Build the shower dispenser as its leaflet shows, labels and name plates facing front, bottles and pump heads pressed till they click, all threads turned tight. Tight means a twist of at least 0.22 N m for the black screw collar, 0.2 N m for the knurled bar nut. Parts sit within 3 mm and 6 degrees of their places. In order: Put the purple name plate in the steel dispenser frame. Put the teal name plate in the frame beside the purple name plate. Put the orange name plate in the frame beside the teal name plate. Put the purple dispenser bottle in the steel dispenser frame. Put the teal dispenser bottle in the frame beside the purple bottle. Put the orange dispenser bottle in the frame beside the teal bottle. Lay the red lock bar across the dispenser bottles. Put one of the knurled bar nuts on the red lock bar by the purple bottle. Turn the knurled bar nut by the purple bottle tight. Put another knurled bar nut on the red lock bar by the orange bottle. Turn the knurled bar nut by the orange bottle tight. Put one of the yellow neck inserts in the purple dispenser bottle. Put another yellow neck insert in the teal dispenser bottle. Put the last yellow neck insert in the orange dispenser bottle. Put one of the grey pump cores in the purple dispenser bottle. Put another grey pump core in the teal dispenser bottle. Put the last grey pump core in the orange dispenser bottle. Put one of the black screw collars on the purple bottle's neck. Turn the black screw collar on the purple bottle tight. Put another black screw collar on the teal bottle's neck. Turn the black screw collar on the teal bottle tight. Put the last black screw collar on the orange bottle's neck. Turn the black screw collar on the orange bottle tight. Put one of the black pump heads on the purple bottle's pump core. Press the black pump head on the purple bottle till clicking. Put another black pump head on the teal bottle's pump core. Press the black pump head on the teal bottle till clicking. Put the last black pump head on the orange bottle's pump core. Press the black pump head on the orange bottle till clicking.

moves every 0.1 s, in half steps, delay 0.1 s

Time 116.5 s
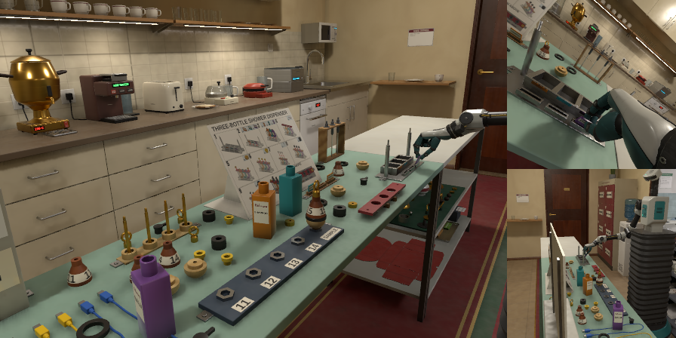C517 R665602609470594515426467559000t515540624i523554625m506554625r490542556l478542551e742545525

R487498508483500472500
R488502502490500473500
R488502500494500477500
R490504500496502478500
R493504497498502486500
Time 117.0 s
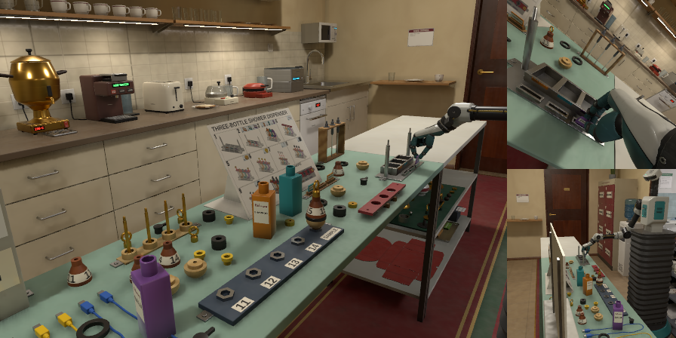C517 R663602611490599506422488561000t515540623i523554625m506554625r490543556l478542551e731545528

hold
hold
hold
R505494495501498504500
R511484492504498510500
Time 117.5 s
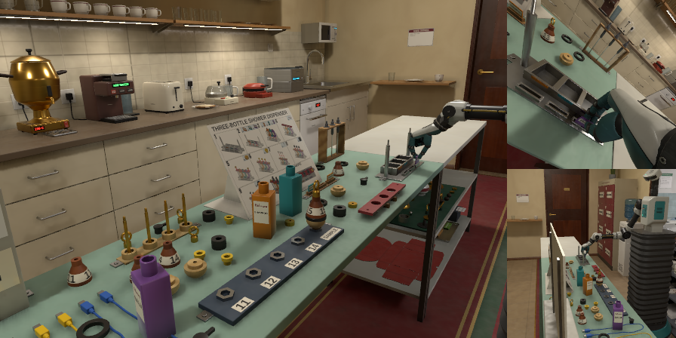C517 R664602610493600506421491561000t515540623i523554625m506554625r490543556l478542551e730545528

R511482492509498519500
R509486490513498528500
R507492493515500532500
R507494495513500530500
R504496497509500521500
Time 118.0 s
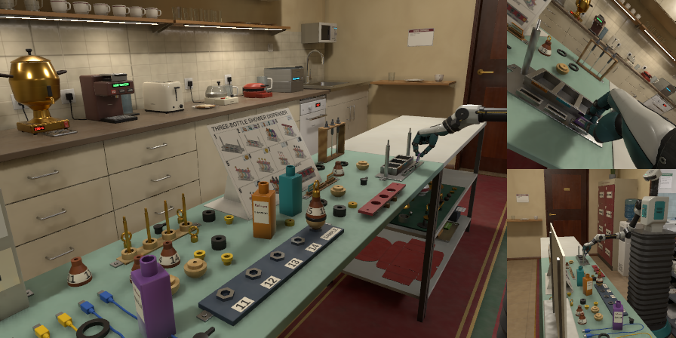C517 R665600609473595515425469559000t515540623i523554625m506554625r490543556l478542551e742545525

R502496498
hold
hold
hold
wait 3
R497502496500502502500
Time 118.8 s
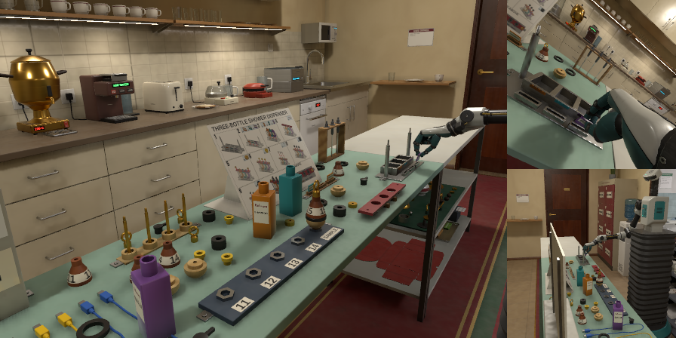C517 R665600609469594516426465558000t515540623i523554625m506554625r490543556l478542551e743545525

R497506494503504504500
R497508494
R499506496
R500504498
R502502498
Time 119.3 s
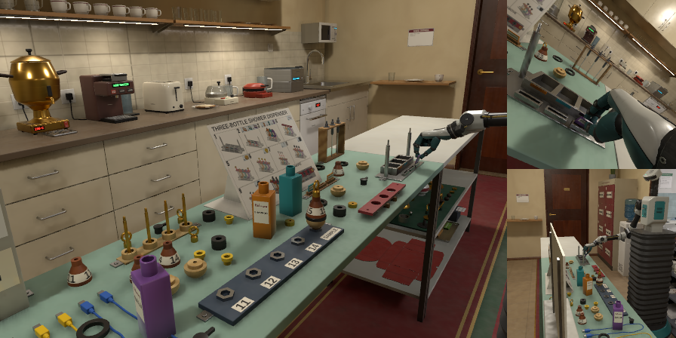C517 R665602609468593518428463559000t515540623i523554625m506554625r490543556l478542551e743546523

R504500497
R504500499498500498500
R498500502490500487500
R491498508482500477500
R487498506483502472500
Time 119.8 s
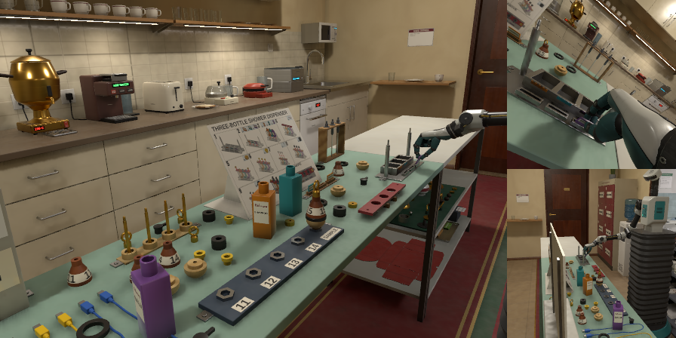C517 R665602609474596512426472561000t515540623i523554625m506554625r490543556l478542551e740545525

R488502504490502475500
R488504500494502477500
R489504498494500479500
R493504497496500487500
hold
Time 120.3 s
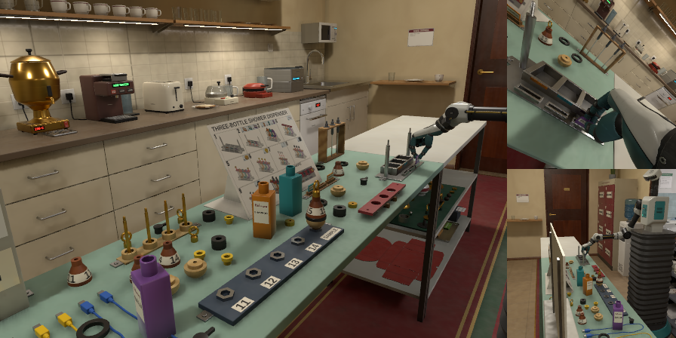C517 R663602610492599507423490563000t514540623i523554625m506554625r490543556l478542551e730545528

R499504496500500498500
hold
hold
R505494495503500504500
R511484492506500511500
